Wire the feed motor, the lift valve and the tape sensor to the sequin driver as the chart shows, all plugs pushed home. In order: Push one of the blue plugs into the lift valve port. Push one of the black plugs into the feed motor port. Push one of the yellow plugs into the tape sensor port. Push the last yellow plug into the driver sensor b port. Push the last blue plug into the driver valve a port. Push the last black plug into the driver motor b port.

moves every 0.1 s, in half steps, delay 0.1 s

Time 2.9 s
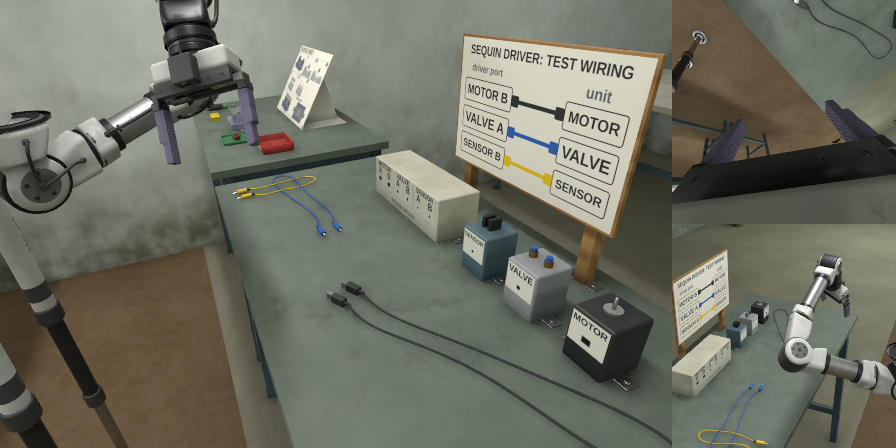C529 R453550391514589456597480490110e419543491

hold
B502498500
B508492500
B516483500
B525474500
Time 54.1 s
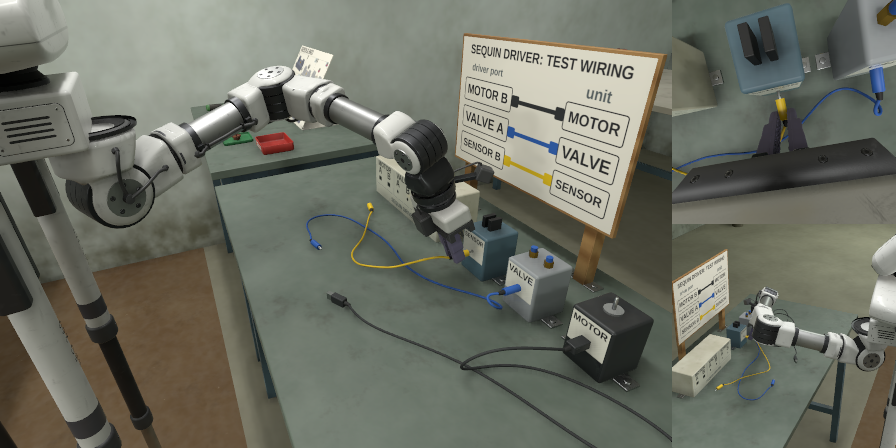C529 R546612413533594512534500406011e466547473

R515502504
R517502505
R519502507
R523502509
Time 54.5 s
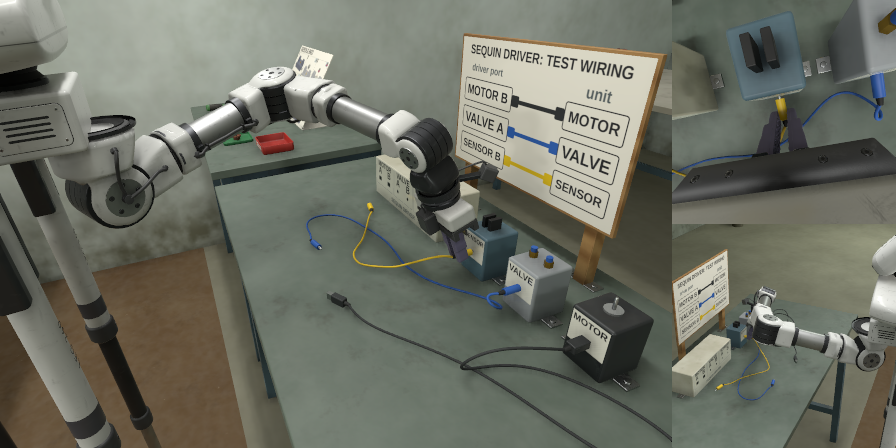C529 R547612414532594512534500406011e466547472

R500502500501500498500
hold
hold
hold
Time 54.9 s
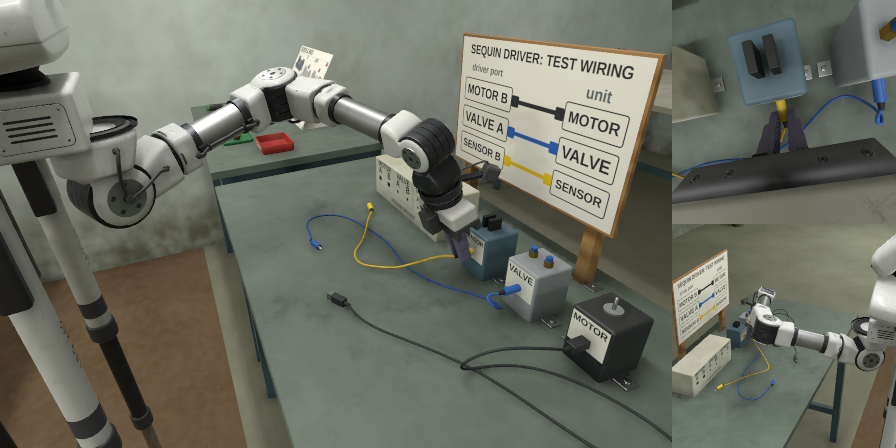C529 R548612414533594512534500406011e466547473

hold
hold
R500500500500500500500
hold
hold
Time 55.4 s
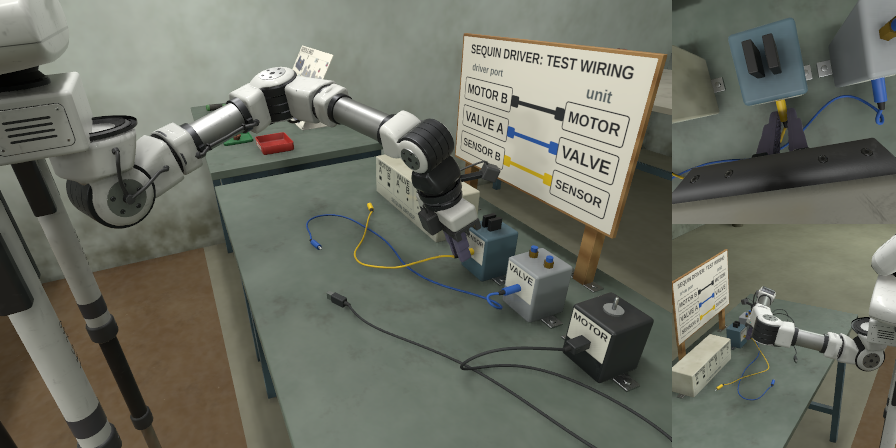C529 R548612414533593512534500406011e466547472

hold
R498500499500500500514
hold
hold
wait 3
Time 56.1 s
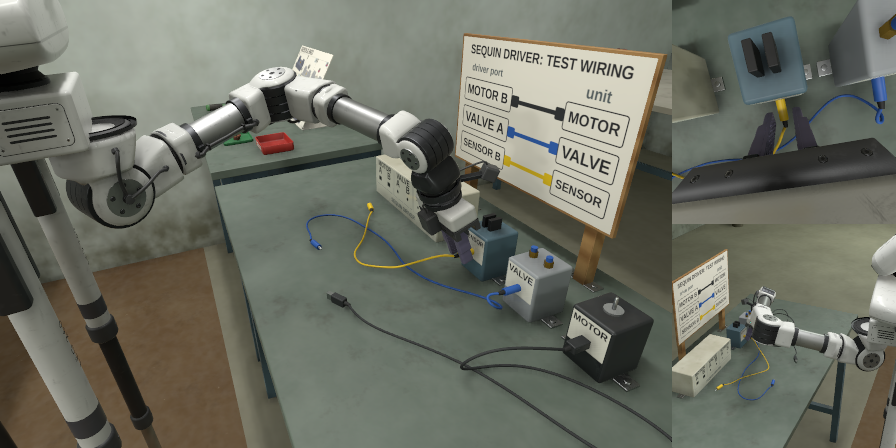C529 R548612414533593512534500406025e466547473

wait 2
R488476497
R475452501498496499500
R458442532494480498500
R449452569488462499500
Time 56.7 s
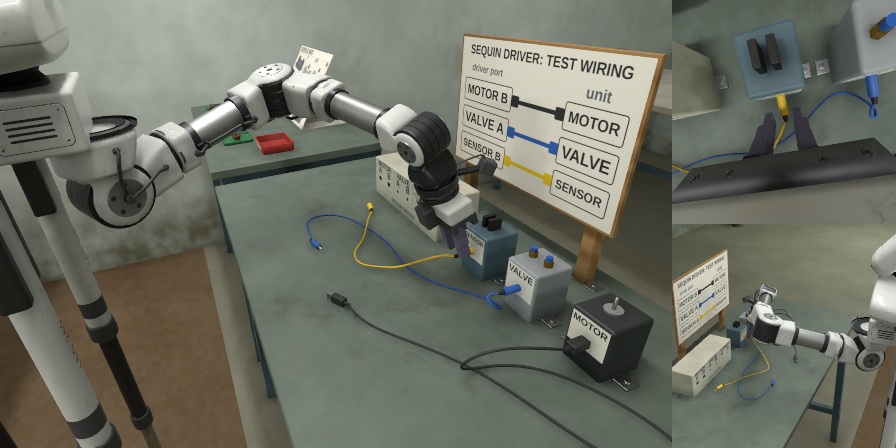C529 R546607414533593512535500406025e465544473

R447474597482450499500
R452494609480448496504
R455506614480448496500
R455508614484448498506
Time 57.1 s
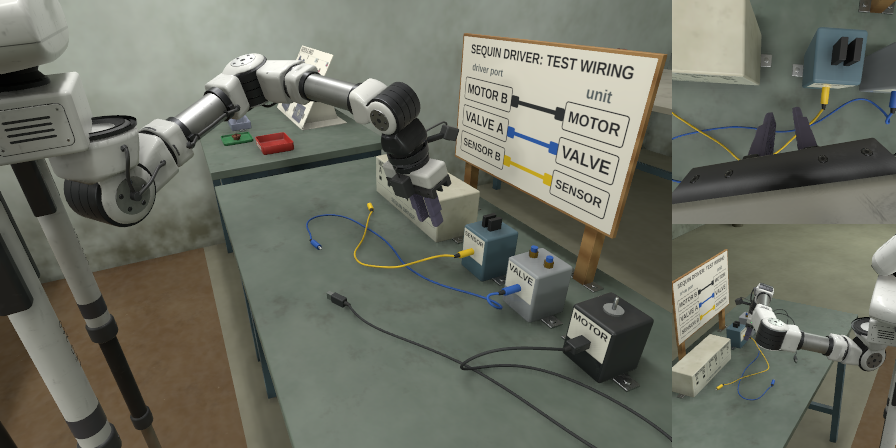C529 R535601431531594512562489422025e449542484

R454508616490446499500
R454508616495446503500
R454508618501444504500
R452510617507444506503
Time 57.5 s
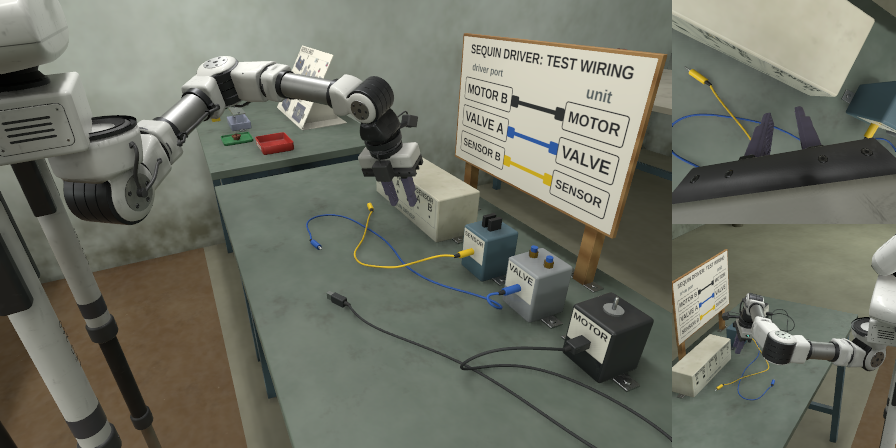C529 R526602455528595515586483451031e433542493

R452518615512444503500e457492511
R454530610512446501500e464502510
R462544589509454498500
R471552565504464499500
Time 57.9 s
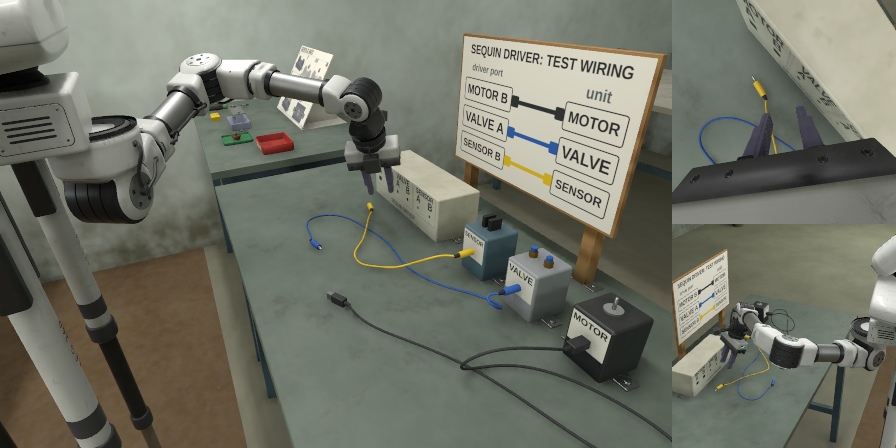C529 R517606478517594529598487487034e424541495

R483544537502480499500
R493528519
R498512506
hold
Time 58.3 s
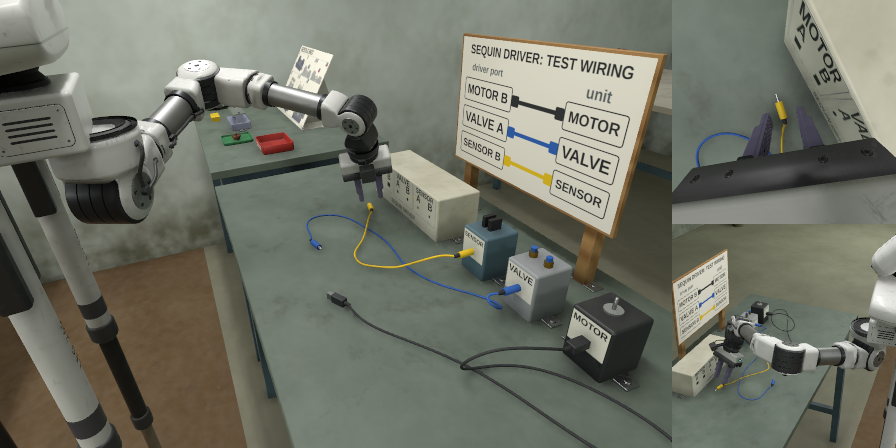C529 R513615487512593534599486503034e421544497

R500500500
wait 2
R500502500500498500489
R500504500
R500508500500494500500
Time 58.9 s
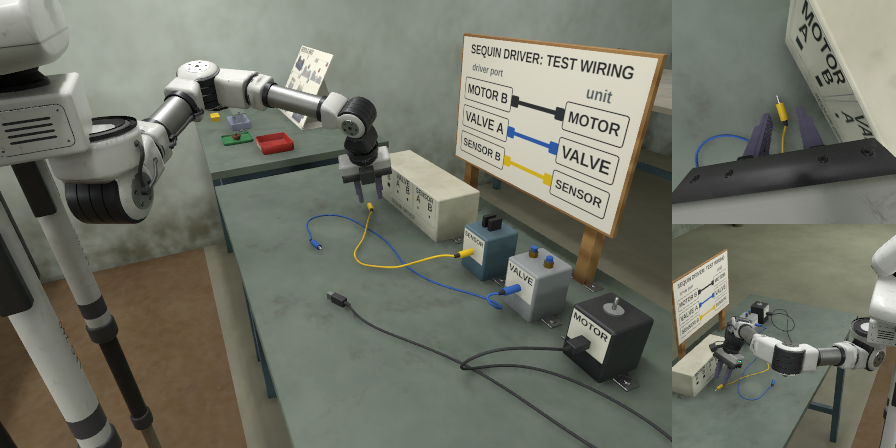C529 R512615487512593534599486504031e421545497

R500510500500492500500
R500512500500490500500
R499512502500492500500
R498512501500492500500
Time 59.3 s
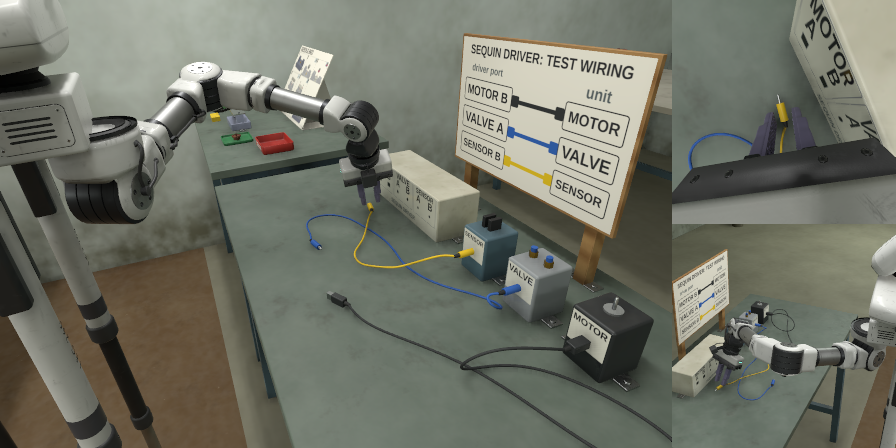C529 R512617487510593534599486509023e422545497

R498512501
R500512500
R500512500
R500510500
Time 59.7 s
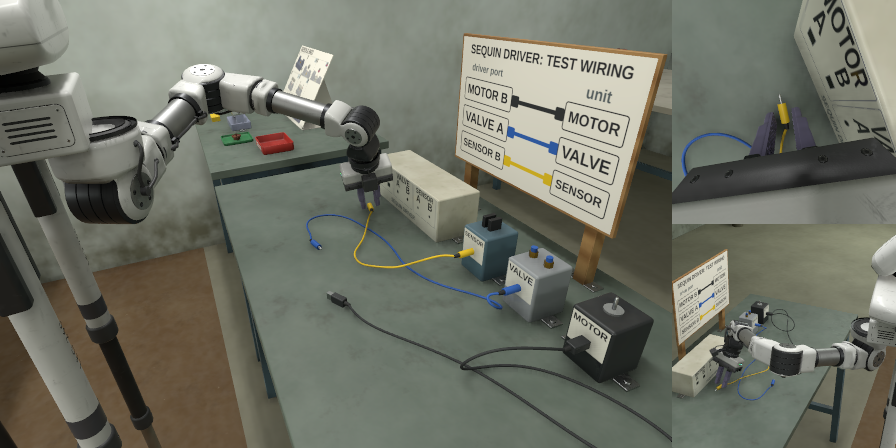C529 R512620487509593535598486512023e423547497

R500506500
R500506500
R500506500
R500506500
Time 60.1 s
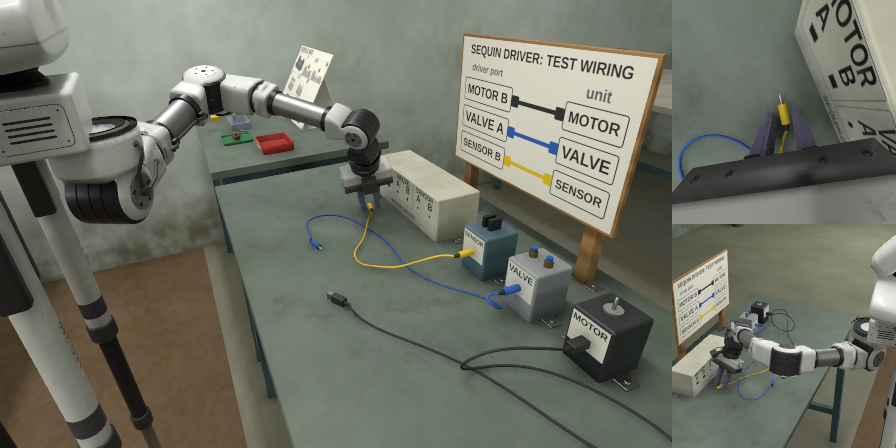C529 R512622488509593535598486512023e423547497

R500504500
R500500500
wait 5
R500500500500500500493
R502500501
hold
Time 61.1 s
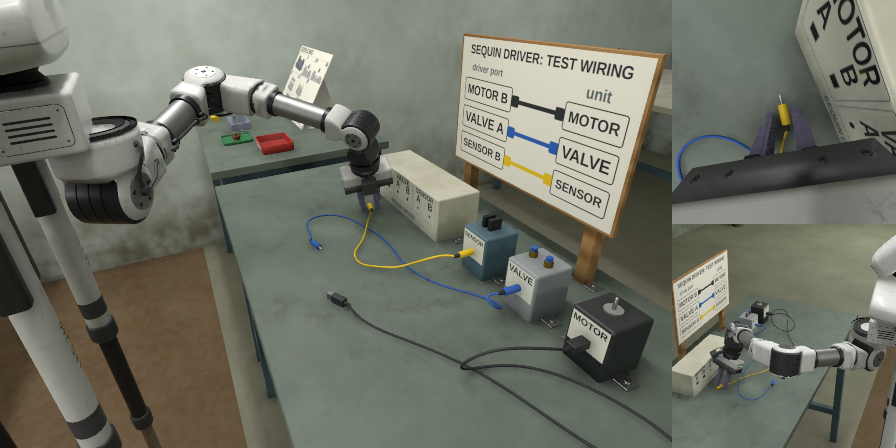C529 R512622488509593535598486512023e423548497

hold
hold
R496500499499500504500
R492500500499500510500
R488500499499500512500
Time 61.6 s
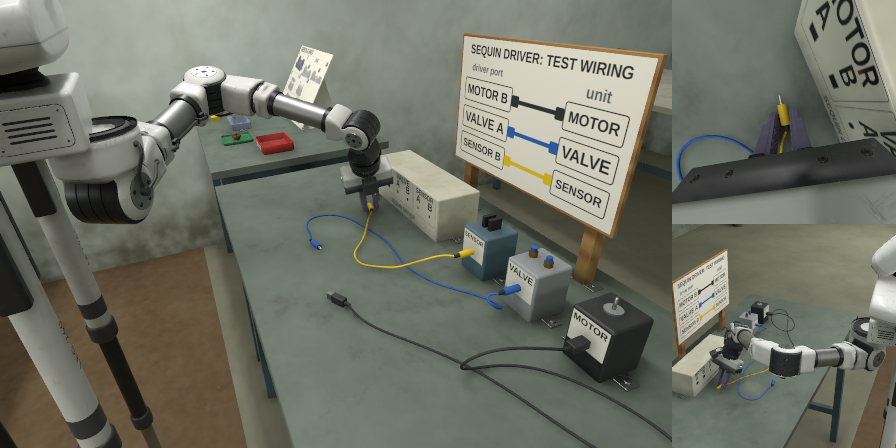C529 R512622488508594534598487512016e424548497

R488502499500500515500
R486502498498500514500
R487502501498500514500
R492502500499500510500
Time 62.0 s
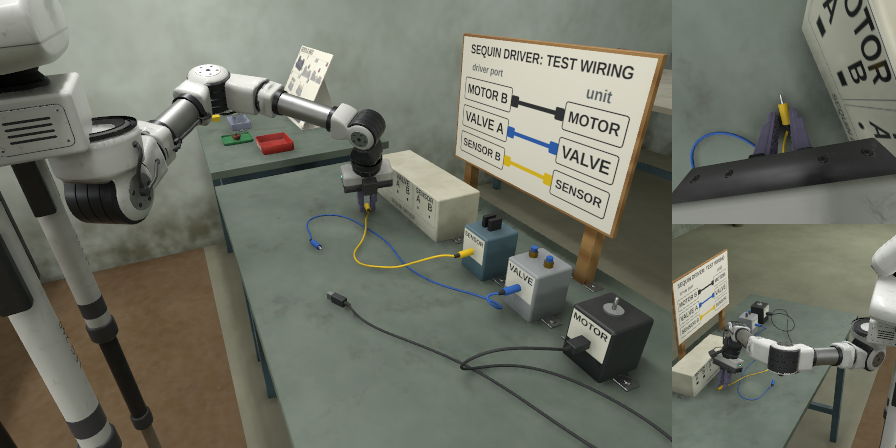C529 R510622487500594534599496512016e426547496

R496500499
hold
R500500500500500500484
hold
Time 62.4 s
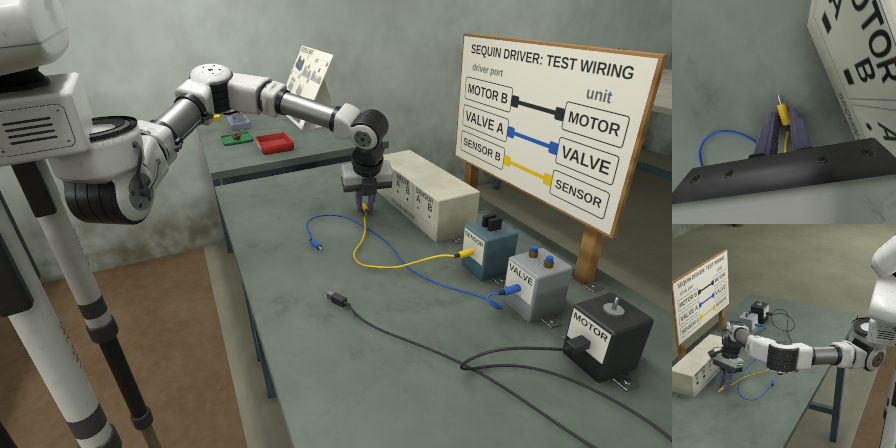C529 R508622487495594533599501512016e427547496

R500500500
hold
hold
hold
R504476495498502499500
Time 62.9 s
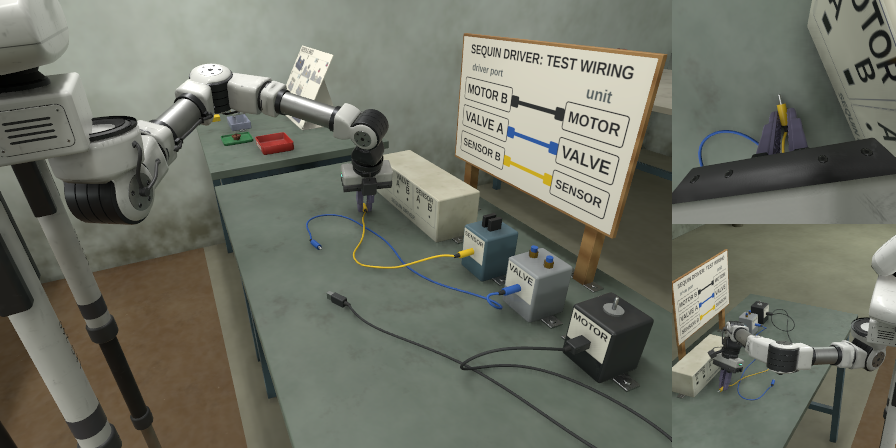C529 R508622487495594533599501512011e427547496

R506450487498510499500
R511430468494530498500
R517430449489550495500
R522444429488562492500
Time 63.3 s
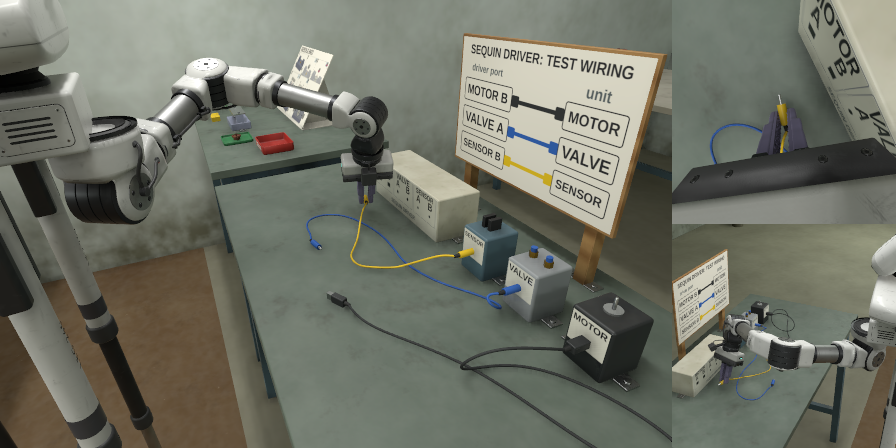C529 R510614484499595532600500503011e426543495

R524464417488564490500
R525482407493566490500
R524492403496566491500
R523496398502566494500
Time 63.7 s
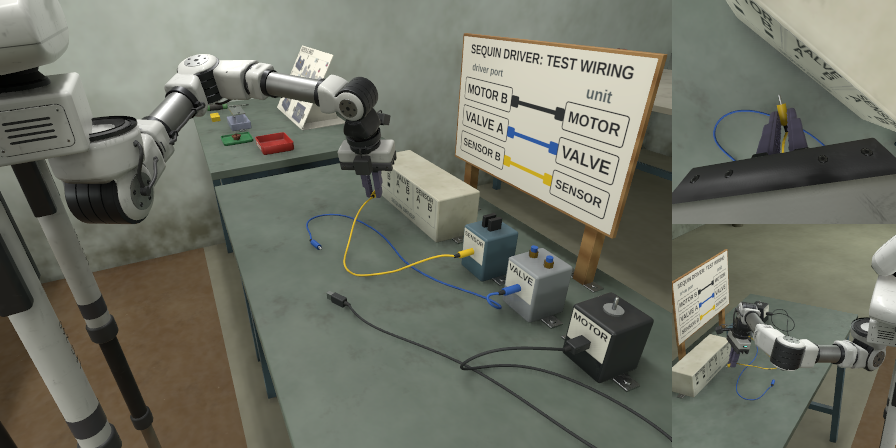C529 R514605468517596521591493460011e423542496

R523498398507564498500
R529500400512564501500
R537502407514562502500
R550504433512556501500
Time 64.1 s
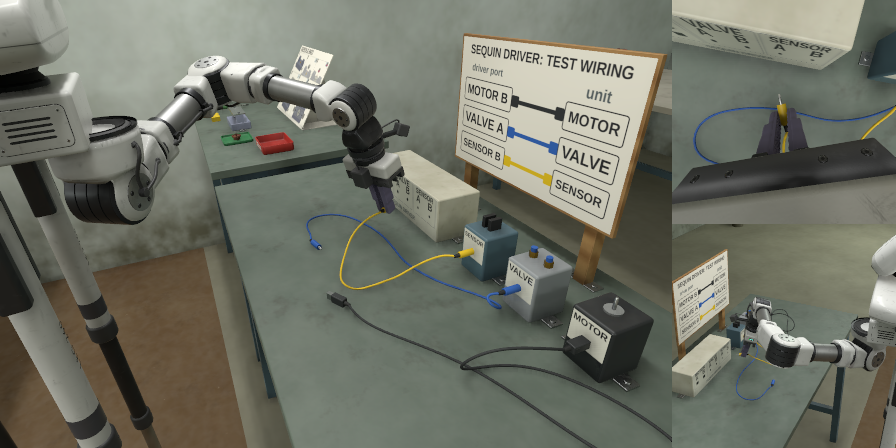C529 R519605448527595515564494423011e431542494

R560508465509548498500
R553508490505528497500
R533506501
R515502504501502498500
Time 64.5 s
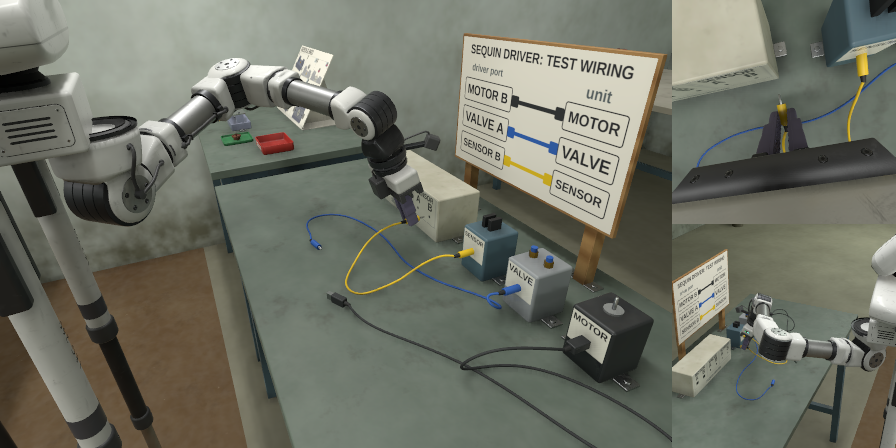C529 R530606439532594512535500406011e442544490

hold
R499500502500500500500
hold
hold
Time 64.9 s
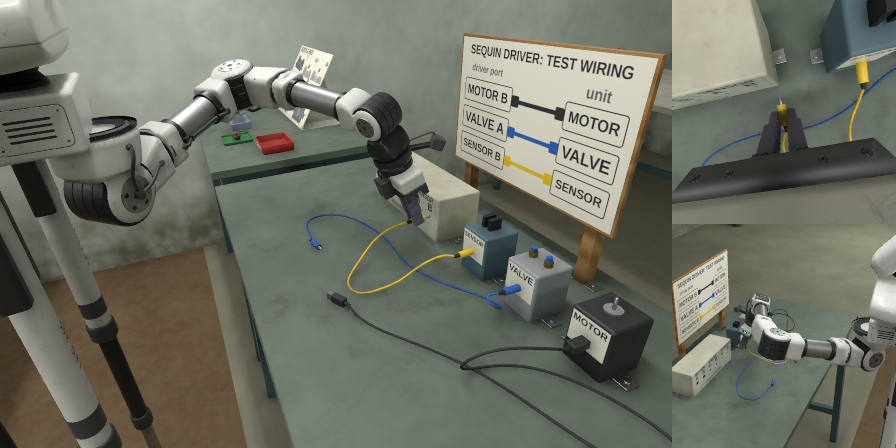C529 R532606439532594512534500406011e442544489

hold
R499504510
R498508522
R496516536499500502500
R497518541
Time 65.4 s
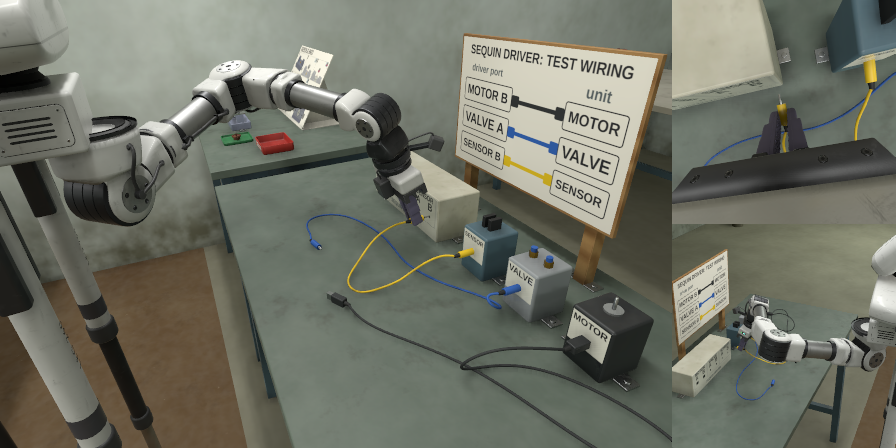C529 R531608442532594512534500406011e441545490

R503518534499500502500
R508516523
R509512511
R507506504
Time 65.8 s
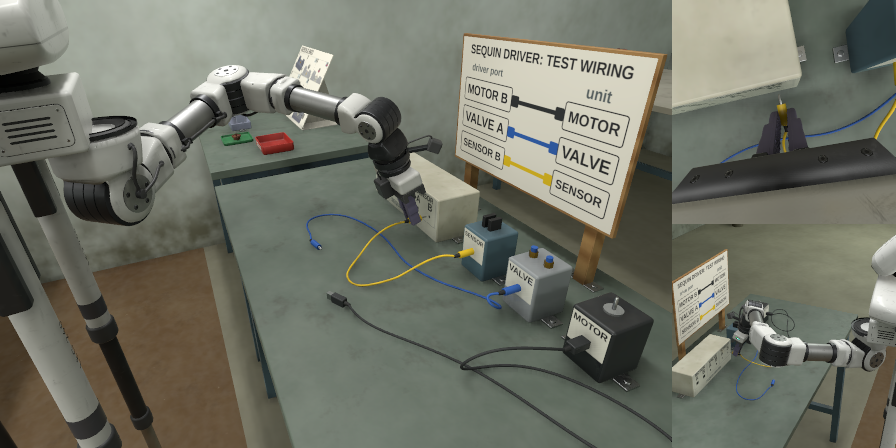C529 R532611448531594511534500406011e439547492

R504502501
hold
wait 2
R502500501
R508500502
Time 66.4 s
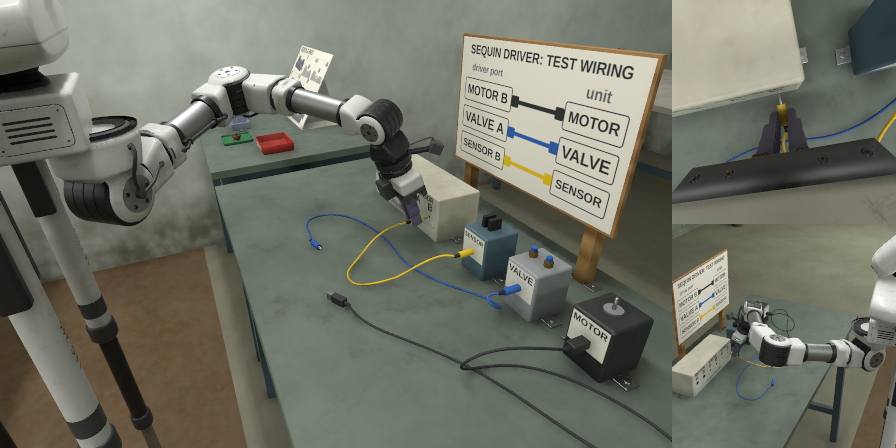C529 R533612449531594511534500406011e439548492

R512500503
R512500503
R513500504500500500500
R515502506
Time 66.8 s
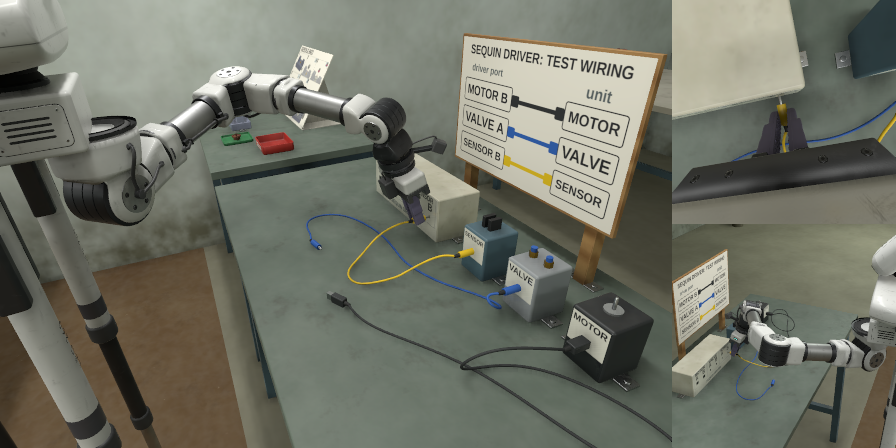C529 R534611449531594511534500406011e440548491

R515502506
R515502506
R517502507
R521502508
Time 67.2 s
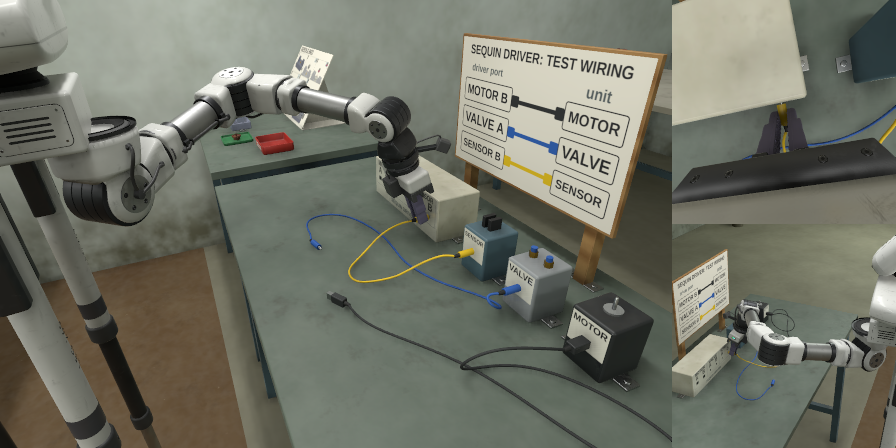C529 R536611450530595511534500406011e442548491

R521502508
R500502500500500500500
R502502501501500498500
hold
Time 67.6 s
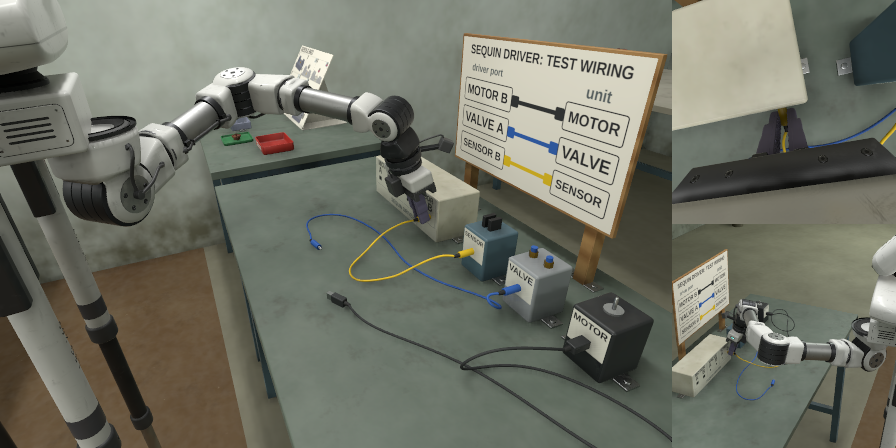C529 R537611450530595511534500406011e443548490

hold
R502502501
hold
R500500500
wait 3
R500500500500500500514
hold
hold
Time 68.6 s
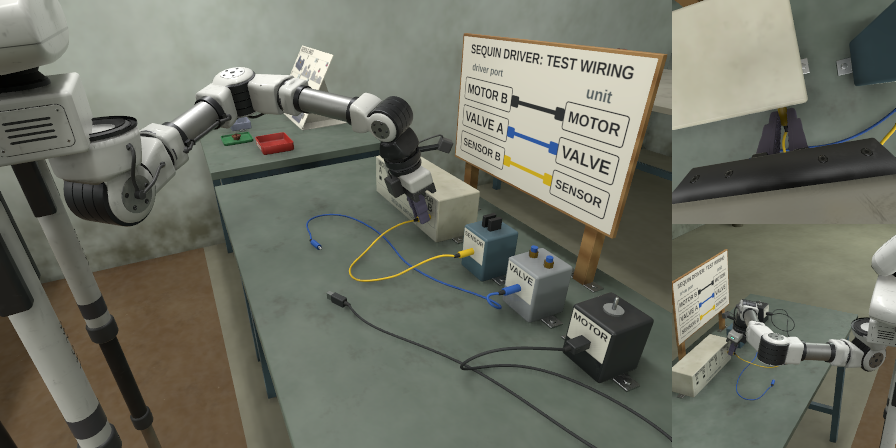C529 R537611450530595511534500406011e442548491

hold
hold
hold
R490478497499498498500
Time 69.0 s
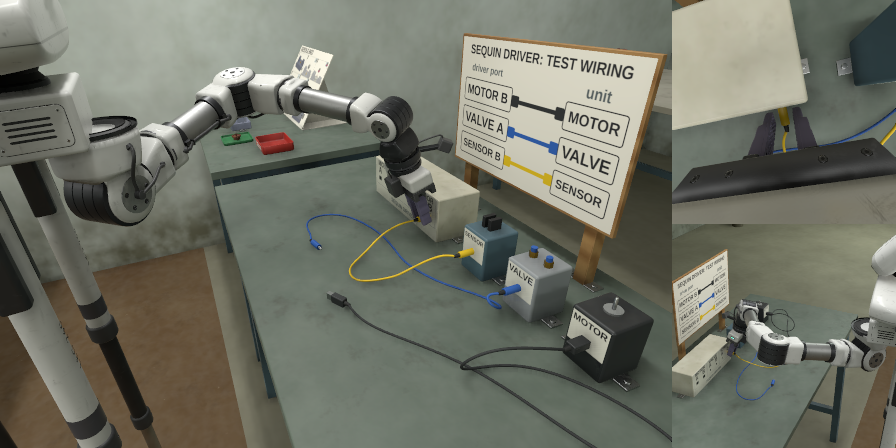C529 R537611450530595511534500406025e442548491

R481458494497490497500
R474454497487460496500
R471470498474432495500
R470482497469416493500
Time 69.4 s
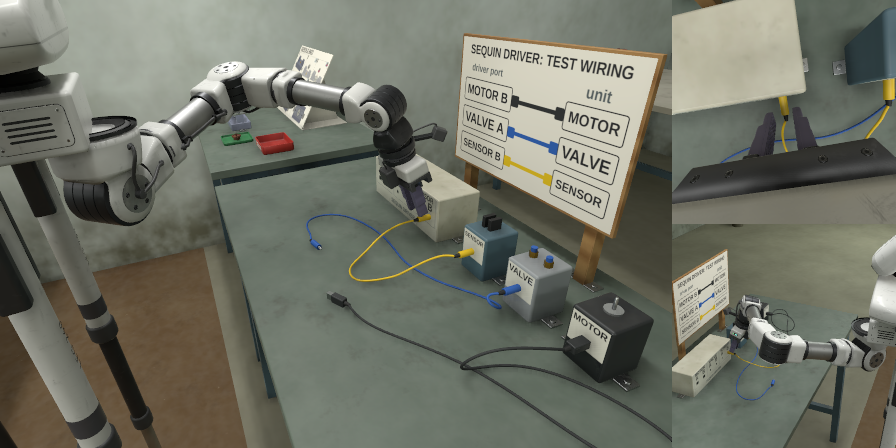C529 R534605449531595511545496411025e439545491

R465488498467412493500
R463490500469410493500
R462494502471410494500
R462498502471410494500
